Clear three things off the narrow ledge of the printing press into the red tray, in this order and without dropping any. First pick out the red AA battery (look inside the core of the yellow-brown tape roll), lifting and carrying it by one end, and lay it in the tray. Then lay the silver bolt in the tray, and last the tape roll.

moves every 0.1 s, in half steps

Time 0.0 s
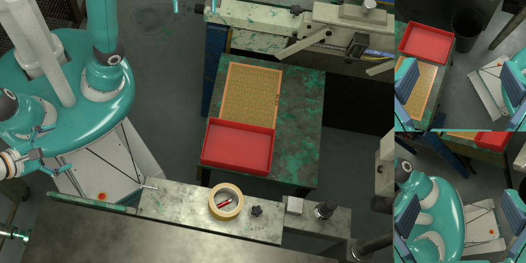C564 R422748355563554556538542418096e341710378 L508738459502568427400497494096e442705470

R500498500 L500498500
L500502487497498497500
L504506467492492494500
L507512445486486490500
L508516430480482486500
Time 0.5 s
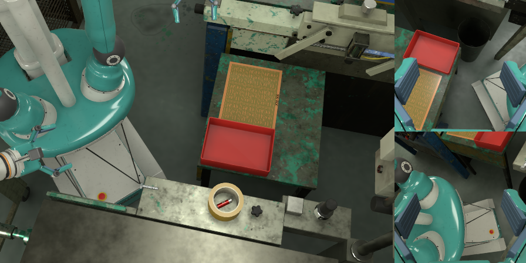C564 R422748355563554556538542418096e341710378 L509741450511562422401502488096e437704469

L509518421475478487500
L510518418473474490500
L512520418473474494500
L512522416472474499486
L510524412472474505500
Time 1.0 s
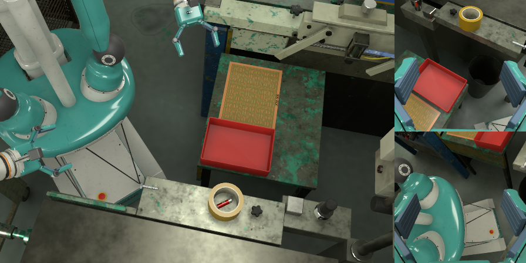C564 R422748355563554556538542418096e341710378 L512747428532541415406501465094e424706475

L511524408473474509471
L512526405478474516500
L512528403484474520472
L512530403491472524500
L510532406500472525480
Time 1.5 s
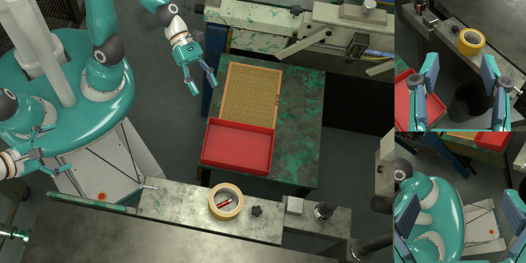C564 R422748355563554556538542418096e341710378 L515754405545535418417482447052e434710493

L510530412506472525500
L510528418512472523477
L509526427515472520500
L507522434518472517500
L507520439518472515500
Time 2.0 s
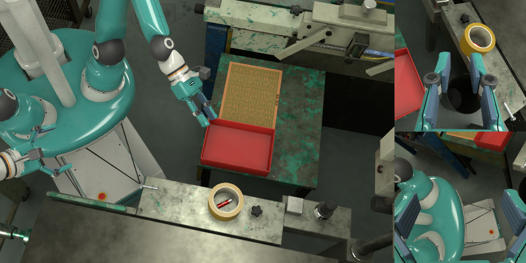C564 R422748355563554556538542418096e341710378 L518762382556555438440475424024e456709484

L507520441520472514500
L509520444520470514500
L508520449519470513500
L507520451518470511500
L507520453517470511500
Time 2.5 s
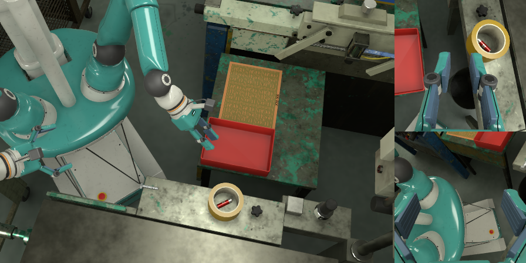C564 R422748355563554556538542418096e341710378 L520768368561571466466484407024e466710458

L507520453515468512500
L505518454514466510500
L505520454512466511500
L505520454510468511500
L507522453508466512500
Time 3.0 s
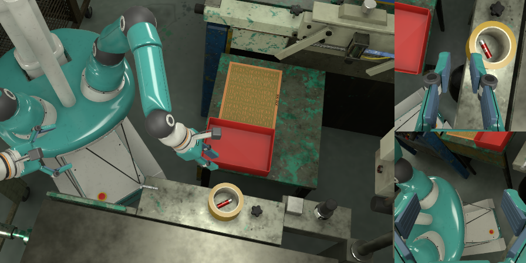C564 R422748355563554556538542418096e341710378 L521774355559581494497494400024e470718431

L507522451506466513500
L507524451502466512500
L509524453498466511500
L512530447494474508500
L513540439495486504500
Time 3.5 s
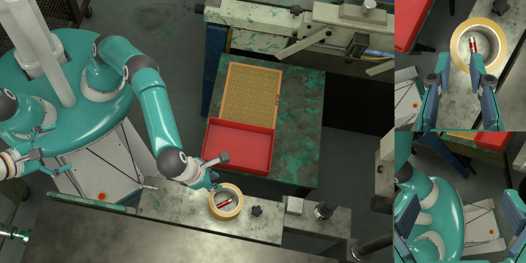C564 R422748355563554556538542418096e341710378 L524783341549587509526495403024e471737406

L513544445
L514538466
L510522486499500498500
L505506496
hold
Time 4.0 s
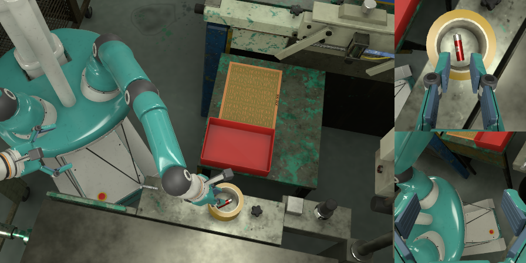C564 R423748355563554556538542418096e341710378 L526790335549586509527495404024e471751395

hold
hold
hold
hold
L499494503
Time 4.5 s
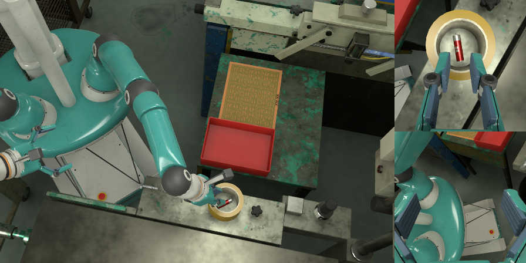C564 R422748355563554556538542418096e341710378 L526790335550586509527495404024e471751395

hold
L498494501
L498496501
hold
L501498502
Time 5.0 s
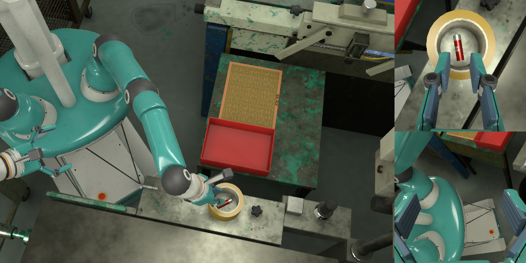C564 R422748355563554556538542418096e341710378 L526790335550586509527495404024e471751396

L510512505500498500500
L522528507
L527540510500498500500
L526544508
L526546508
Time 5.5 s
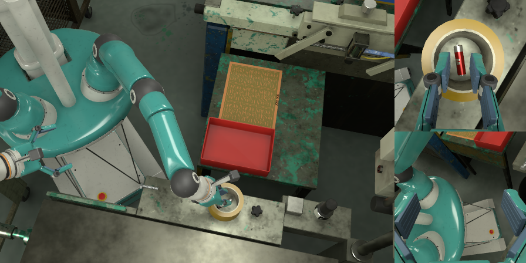C564 R422748355563554556538542418096e341710378 L532799337549586510528495404024e475752397

L525546506
L522538507
L515528508
L511520507
L511516507
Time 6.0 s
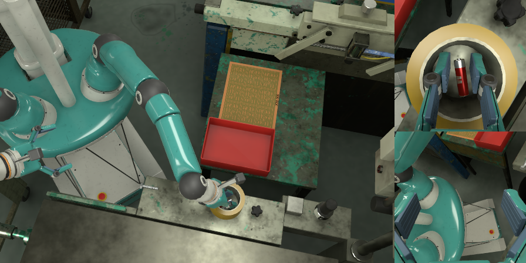C564 R422748355563554556538542418096e341710378 L536808338549586510528495404024e478754398

L508510504
L503504503
hold
hold
L500496500500500500476
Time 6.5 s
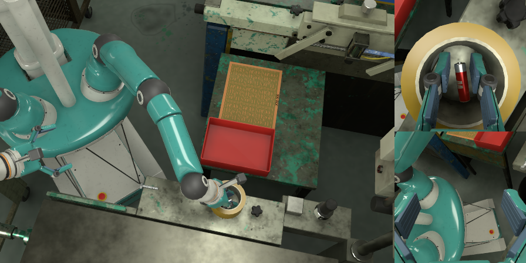C564 R422748355563554556538542418096e341710378 L537810338549586510528495404024e479755398

hold
L498498501
hold
hold
hold
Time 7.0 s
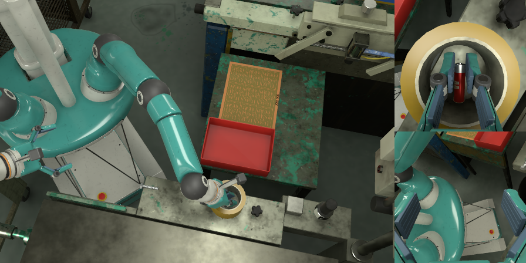C564 R422748355563554556538542418096e341710378 L537810338549586510528495404013e479755398

L500494500
L500478500497500499500
L498456501495500497500
L499432503494500496500
L499416504494500494500
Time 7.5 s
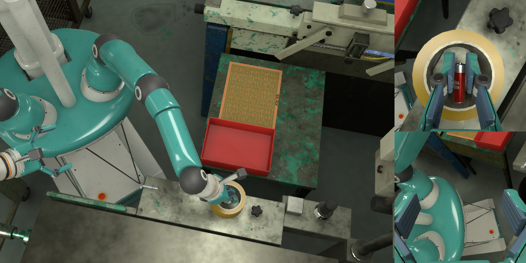C564 R422748355563554556538542418096e341710378 L537800338551585507528491404013e478751400

L501406515494502496500
L505406532497506499500
L507436557500508500500
L509478577500508500500
L511510589503508501500
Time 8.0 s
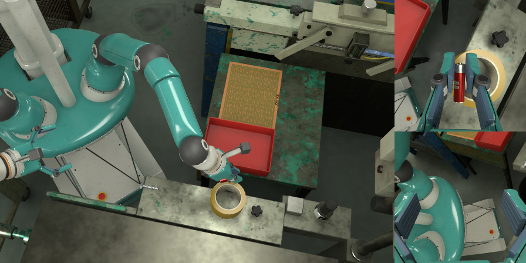C564 R422748355563554556538542418096e341711378 L539785352553585502522489403013e478735413

L512532597503510501500
L511546600503512503500
L508554599501512504500
L509560596503514503500
L509564594503514501500
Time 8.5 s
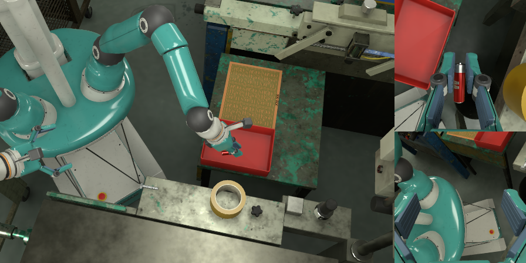C564 R422748355563554556538542418096e341711378 L542799377552585498510491401013e482723436

L507564590503514501500
L509566588503512501500
L510570585503512501500
L511576583503512501500
L509580577503512501500
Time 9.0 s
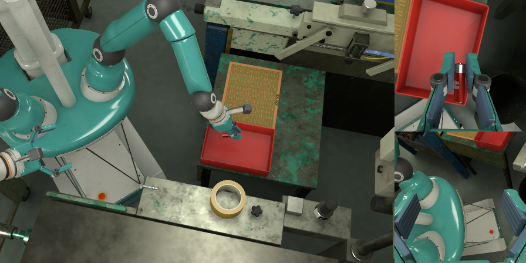C564 R422748355563554556538542418096e341711378 L545819400551586493499493400013e485721449

L507584570503512501500
L505590558503512501500
L502592544503510501500
L502582531502508499500
L501560515502506499500
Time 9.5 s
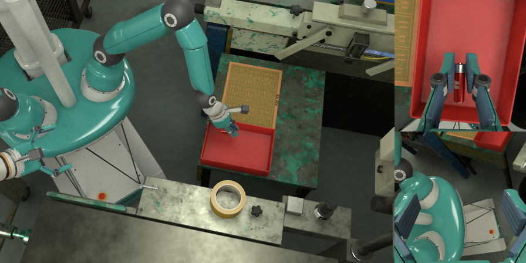C564 R423748355563554556538542418096e341710378 L546842412549587490490495401013e495730451

L501534504
L501512502
hold
hold
hold
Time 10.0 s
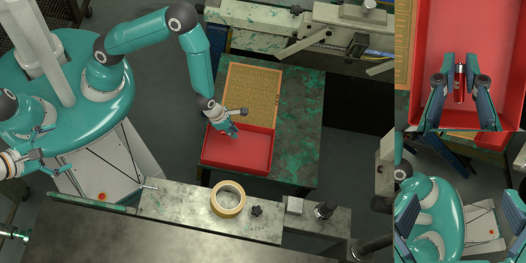C564 R422748355563554556538542418096e341710378 L546845412549587490489495401013e498733450

L501516502
L501538504500502500500
L501556504
L501558504
L501548502
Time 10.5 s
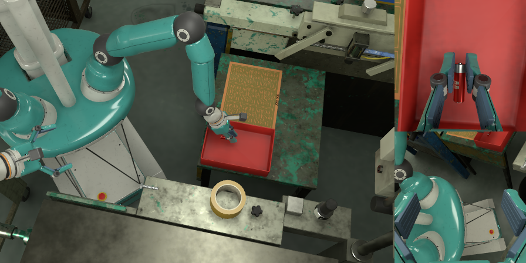C564 R423748355563554556538542418096e341710378 L546857413549587490488495401013e504741447

L501536502
L499526503
L498518501
L500508500
L500500500
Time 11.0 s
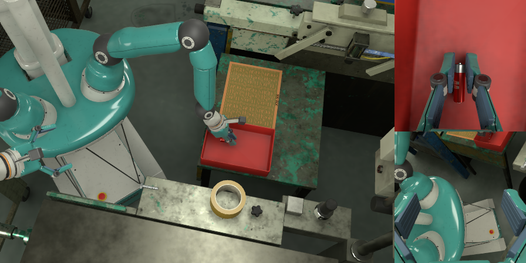C564 R422748355563554556538542418096e341710378 L546863413549586490488495401013e507747446

hold
hold
L500498500500500500511
hold
hold
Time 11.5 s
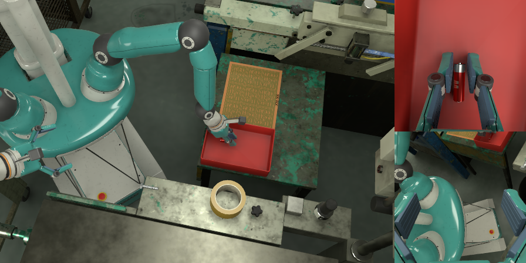C564 R422748355563554556538542418096e341710378 L546863413549587490488495401022e507747446

hold
hold
hold
hold
hold
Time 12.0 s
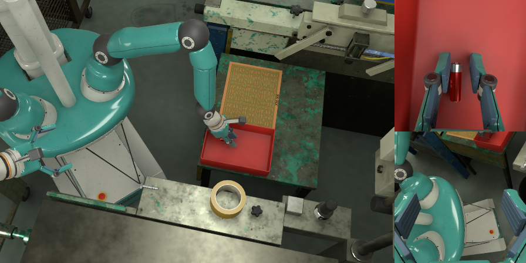C564 R422748355563554556538542418096e341710378 L546863413549587490488495401024e507747446

L499472503
L498444501497502499500
L489416491493510498500
L476404481491520499500
L464404470489528499500
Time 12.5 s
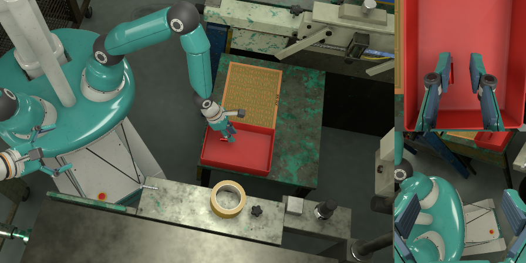C564 R422748355563554556538542418096e341710378 L543845410549585481478491403024e499734451

L450414460487534500500
L444424453487538500500
L442432452490538501513
L442442452492538503500
L443446452494540500527
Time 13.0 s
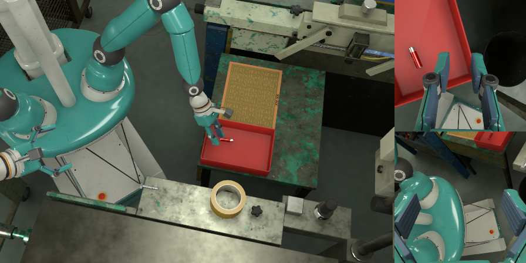C564 R422748355563554556538542418096e341710378 L528827398538583459447482417030e486721458

L442450454494540500500
L442452454496540499529
L445454455497540499500
L444454453497540499516
L444456453497540499500
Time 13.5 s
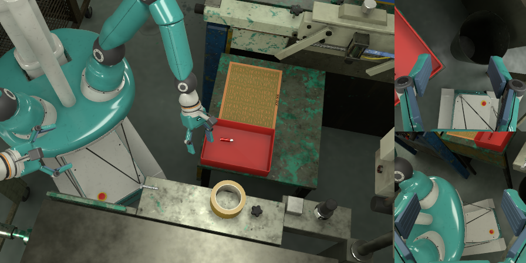C564 R422748355563554556538542418096e341710378 L513816386521581445421482442075e478716461

L444456453499538496500
L445458455501538496500
L445460455503538495500
L445462455502540493500
L445462455501540491500
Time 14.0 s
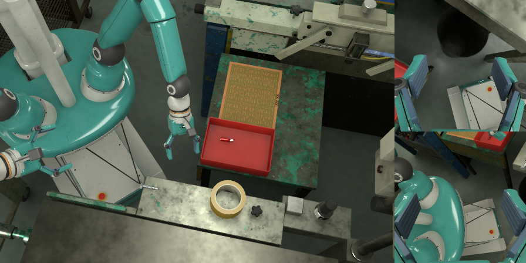C564 R422748355563554556538542418096e341710378 L498807375505581442404487474078e474713460

L442462454501538491500
L442464454501538491500
L442468452501538491500
L440470453503538490500
L439474451503536490500
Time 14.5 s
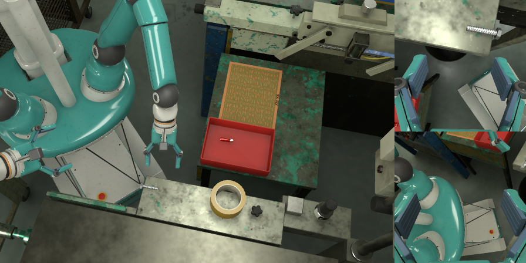C564 R422748355563554556538542418096e341710378 L483798362493583445400497508078e471712455

L443482452503530490500
L457496460502518493500
L471508472499508498500
L485508486
hold
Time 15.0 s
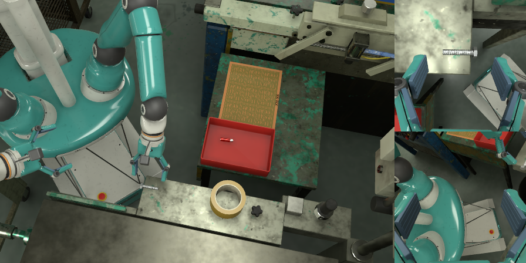C564 R422748355563554556538542418096e341710378 L475799354490584447402500520078e470713446

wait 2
L500498500
hold
L500498500
L500500500
hold
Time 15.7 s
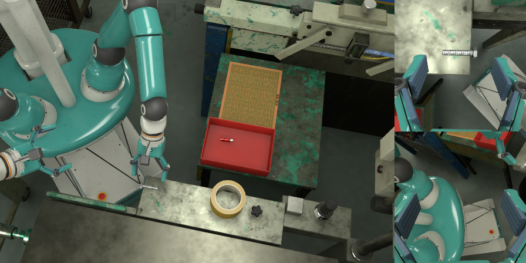C564 R422748355563554556538542418096e341710378 L475799354490584447402500520078e471713446

hold
hold
L498516488500498500500
L497536478500494500500
L496544476
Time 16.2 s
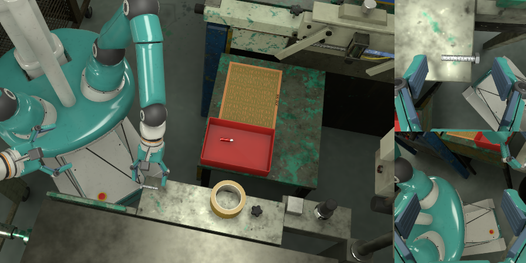C564 R422748355563554556538542418096e341710378 L474804351491584447401500517078e472715442

L496538482
L497528491
L498520494
L499510498
L500504500
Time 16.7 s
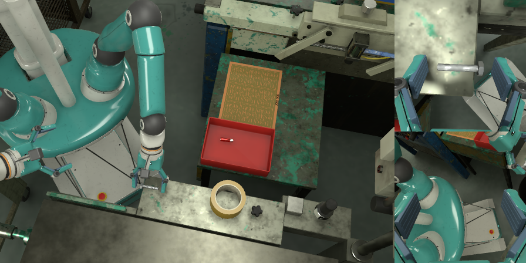C564 R422748355563554556538542418096e341710378 L474811348491584446401500517078e473718436

hold
hold
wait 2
L500496500500500500460
L500496500500500500460
L500498500500500500460
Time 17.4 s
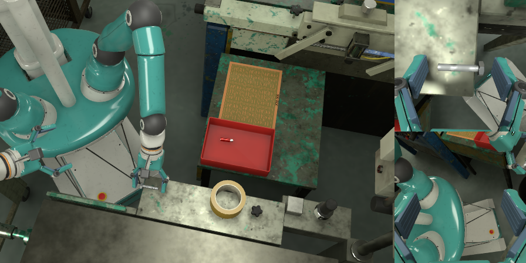C564 R422748355563554556538542418096e341710378 L474811348491584446401500517075e473718436

hold
L498498501500500500460
L498498501500500500460
L498498501500500500490
L500498500500500500490
L500494500500500500490
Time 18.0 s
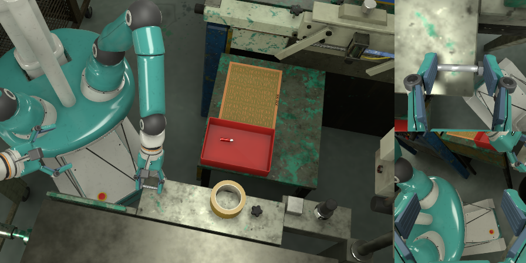C564 R422748355563554556538542418096e341710378 L474811348491584446401500517055e473718436

L501478502
L504456505
L518442517
L539442533500502500500
L564468550500504500500
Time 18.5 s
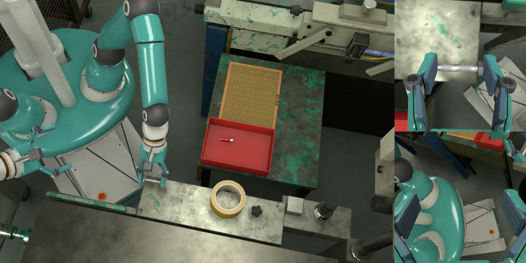C564 R422748355563554556538542418096e341710378 L477802351491584446401500517055e472715444

L579502560500504500500
L585528564500504500500
L583540563
L580548562502504499500
L576554561502504499500
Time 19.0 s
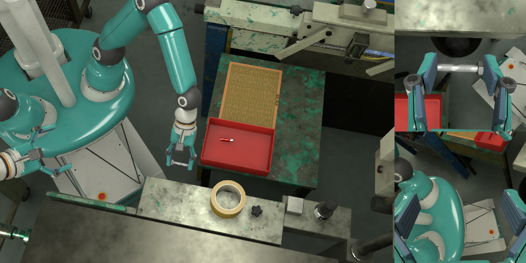C564 R422748355563554556538542418096e341710378 L500807368488584447402500521055e480717452

L576556561500504500500
L575558559499504498500
L574560557501506497500
L574560557
L572562556502504499500
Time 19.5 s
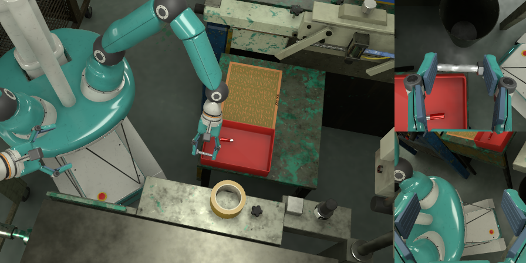C564 R422748355563554556538542418096e341710378 L520824384486584447403500525055e492726453

L569566555
L561568549500502500500
L553566543499502498500
L537554530499502498500
L520538514
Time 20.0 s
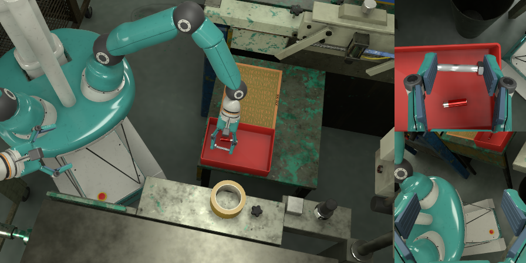C564 R423748355563554556538542418096e341710378 L535841396485584447404500527055e504740455

L506518504
L501504502502500499500
hold
hold
hold
hold
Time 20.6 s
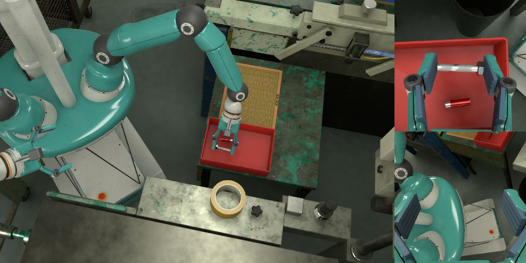C564 R422748355563554556538542418096e341710378 L536844396485584448404500528055e505741455

hold
L499496503
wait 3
L498518501
L497540499
L499560498
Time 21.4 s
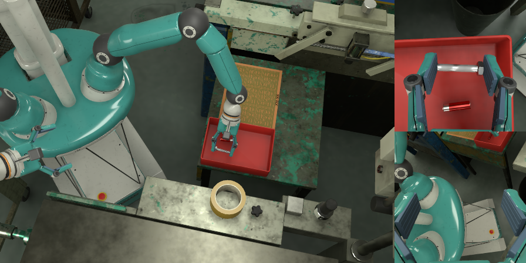C564 R422748355563554556538542418096e341710378 L536850396485584448404500528055e507744454

L500566500
L500556500
L498538501
L500526500
L499520503
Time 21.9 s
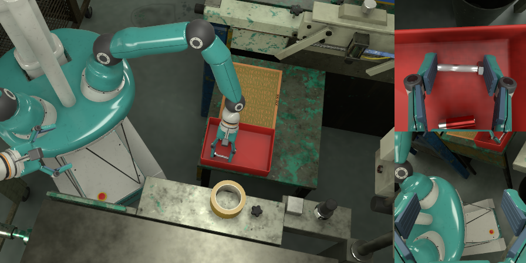C564 R422748355563554556538542418096e341710378 L536862396485584448404500528055e512754452

L501510502
hold
hold
hold
L498496501500500500511
hold
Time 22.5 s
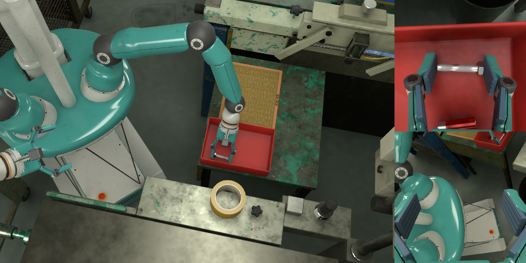C564 R422748355563554556538542418096e341710378 L536863396485584448404500527055e512755452

hold
L500498500
hold
hold
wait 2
L500472500
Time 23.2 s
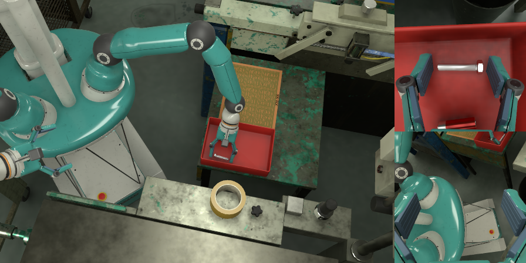C564 R422748355563554556538542418096e341710378 L536863396485584448404500527067e512755451

L500444500
L498416494498498501500
L496398487498496501500
L493390473498496501500
L491392461498496501500
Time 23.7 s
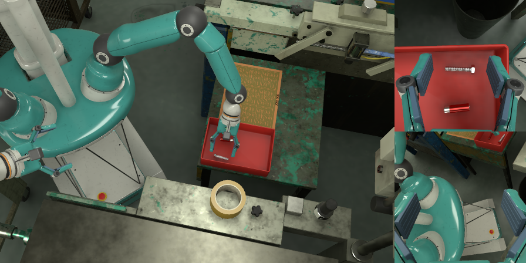C564 R422748355563554556538542418096e341710378 L535842393487584447403500525067e504740454

L487398449496494501500
L487400443496492501487
L486402439496494501500
L484404436498494501473
L485408431496494501500
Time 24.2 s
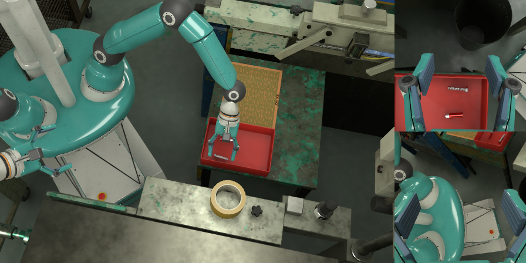C564 R422748355563554556538542418096e341710378 L531816378489582444402500519059e494728451

L484410429496492501500
L484414427496492501500
L483416425496494501500
L483424424496494501500
L483438425
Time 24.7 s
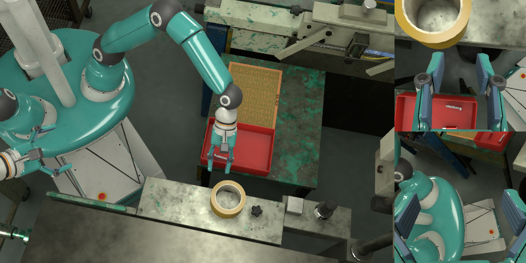C564 R422748355563554556538542418096e341710378 L527794358492581442401500513040e488725444

L486468439497496499500
L492496458
L497506480
hold
hold
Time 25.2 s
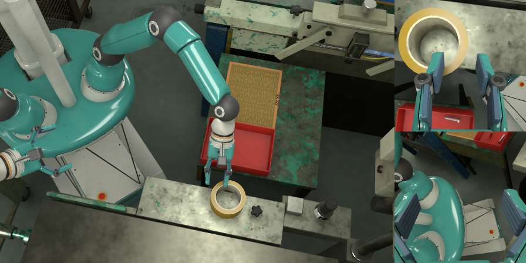C564 R423748355563554556538542418096e341710378 L525791348494580441401500511040e487726438

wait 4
L499498503
hold
hold
hold
L497516486
L497536472
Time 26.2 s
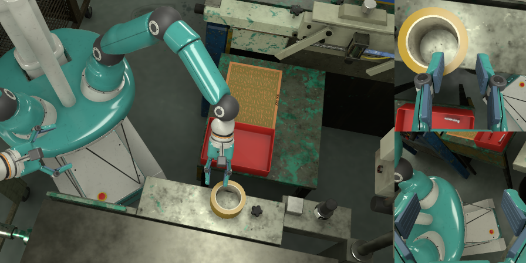C564 R422748355563554556538542418096e341710378 L525792347494580441401500511040e488727438

L495550461
L495552460
L495540468
L497526478
L499512490
